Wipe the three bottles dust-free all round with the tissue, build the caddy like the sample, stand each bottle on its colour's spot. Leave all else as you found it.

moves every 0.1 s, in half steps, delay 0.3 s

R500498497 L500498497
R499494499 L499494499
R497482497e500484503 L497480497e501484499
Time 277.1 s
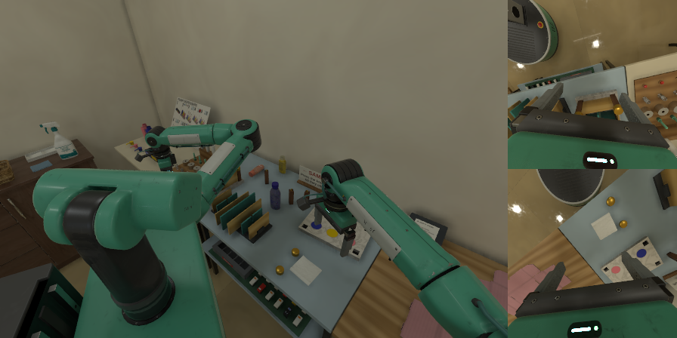C534 R548634355500600499462501593110e576592267 L398649452499600500462500593110e488588433

R497464497e500468503 L497464497e503468500
R499452496e500456503 L499452496e504458499
R499446496e499452501 L499446496e503454497
R500448497e499456501 L500448497e503456497
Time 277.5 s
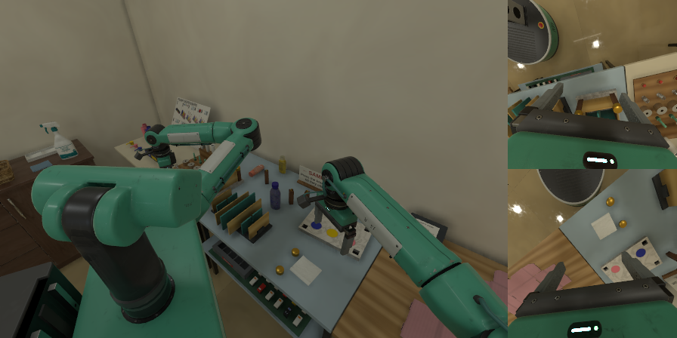C534 R548631355500600499462501593110e576590267 L398646453499600499462500593110e488587433

R500454497e500460503 L499454499e503460497
R499458499e500462503 L499458499e504462499
R497458497e500462503 L499458499e504460499
R497460497e500462503 L499458496e504460499
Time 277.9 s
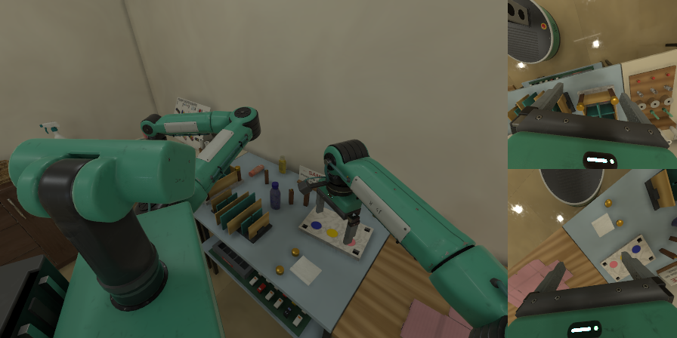C534 R548620355500600499462501593110e576580267 L398635452499600500462500593110e488577433

R499468496e501466501 L499468496e503464500
Re501480501 L500484497e503480500
R500496497
L499498499
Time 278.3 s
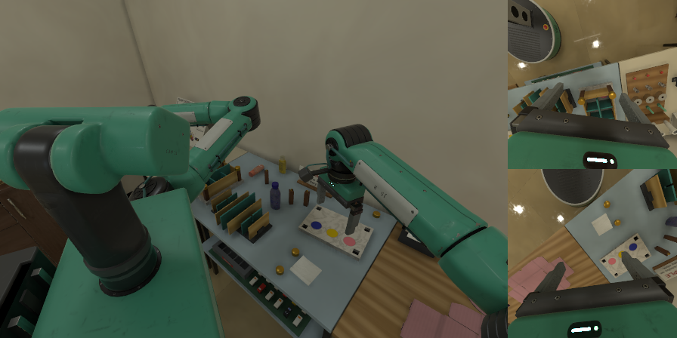C534 R548611355500600499462501593110e576571267 L398626452499600500462500593110e488567433

hold
hold
hold
B501503502
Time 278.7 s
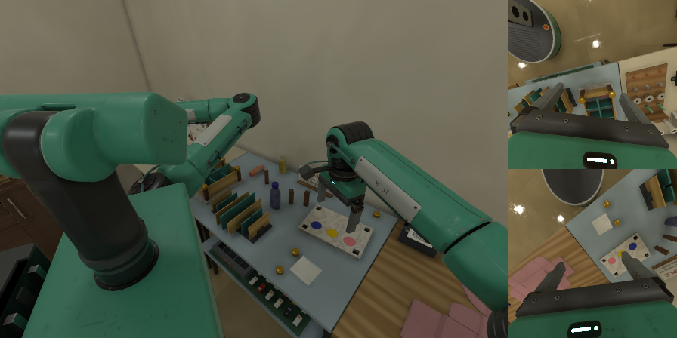C534 R548611355500600499462501593110e576568267 L398625453499600500462500593110e488565433

B502510506
B503520512
B505529517
B507536522
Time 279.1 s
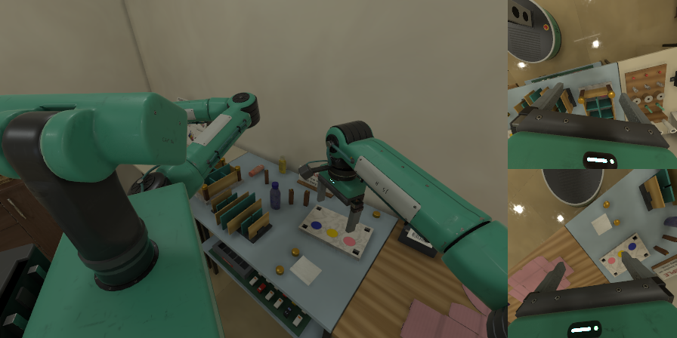C534 R548610356500600499462501593110e576568268 L397625453499600500462500592110e487565434

B508543527
B508549531
B509554533
B509559536
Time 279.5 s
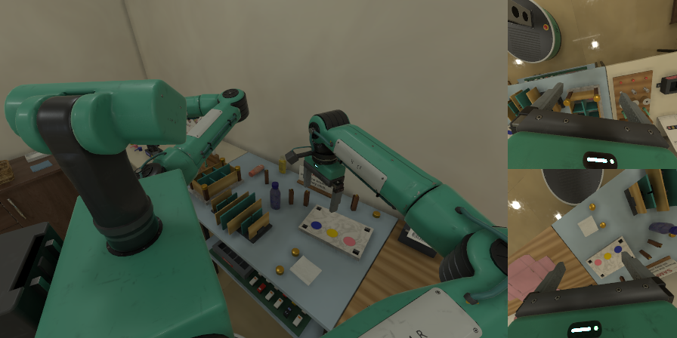C534 R540611376500600499457501590110e574568286 L384625464499600500456500590110e477565447

B510562538
B510563539
B510565540
B510564539
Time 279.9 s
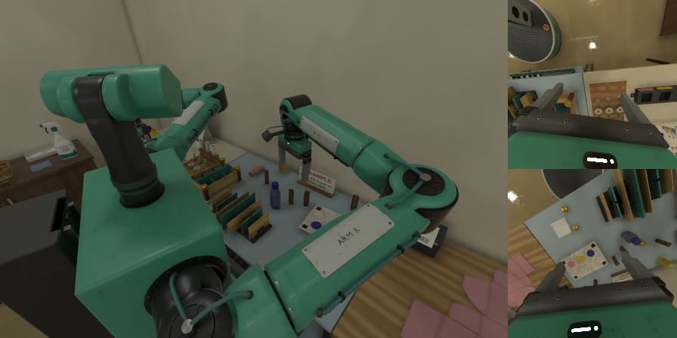C534 R524611410500600499447501585110e568568323 L360625481499600499447500585110e455565473

B510562539
B509558537
B509555534
B508550530
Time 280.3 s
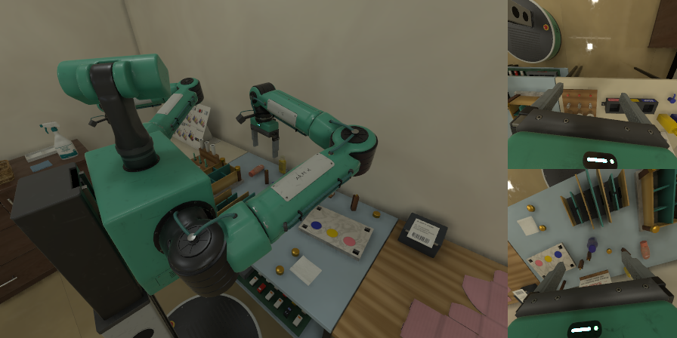C534 R501611447500600499437501578110e555568365 L329625497499600499437500578110e425565501

B507543527
B506535522
B505528518
B504520513
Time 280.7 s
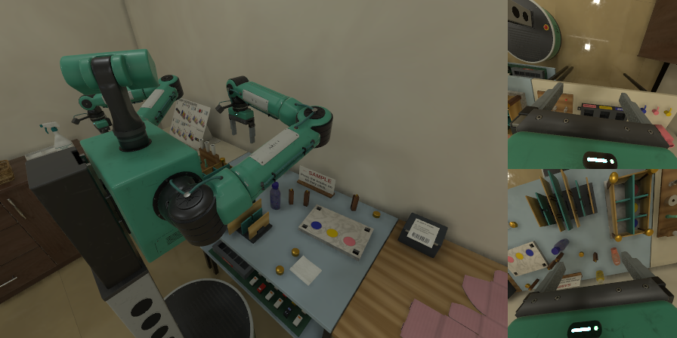C534 R479611475500600499430501571110e540568400 L303626508499600499430500571110e396564522

B503512507
hold
hold
hold
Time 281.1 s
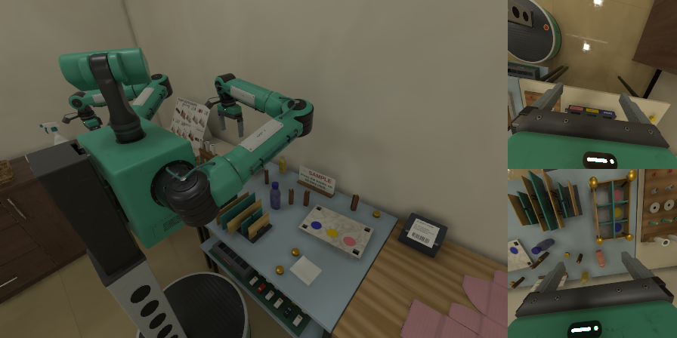C534 R467611487501600499426501568110e531568418 L289625511500600499426500567110e380564531

hold
hold
hold
hold
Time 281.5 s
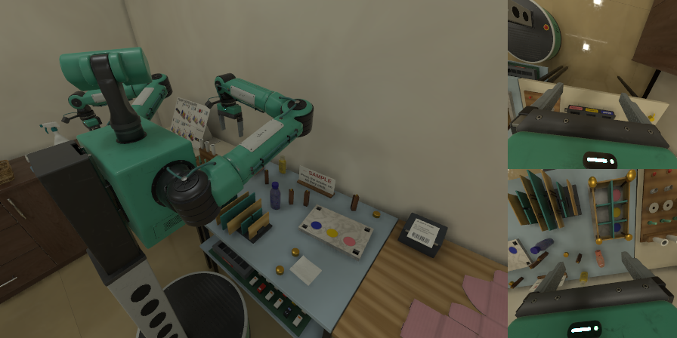C534 R467610487500600499426501568110e530568420 L290625511499600499426500567110e379564532

hold
R517536514500498500460
R532576536500496500460
R539592546500496500462
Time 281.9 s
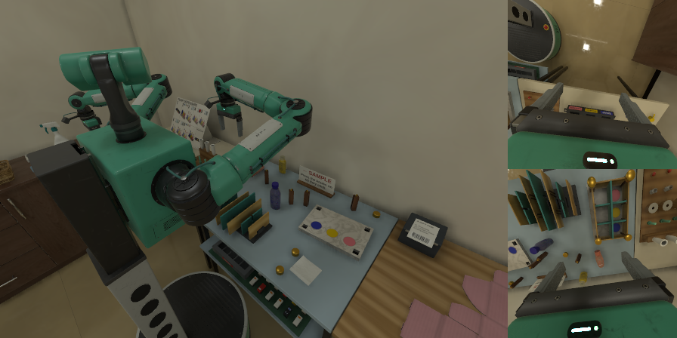C534 R467611488500600499426501568110e530568420 L289625512499600499426500567110e379565532

R539590546
R538590542503496500500
R536588540503496500500
R538588542503496500500
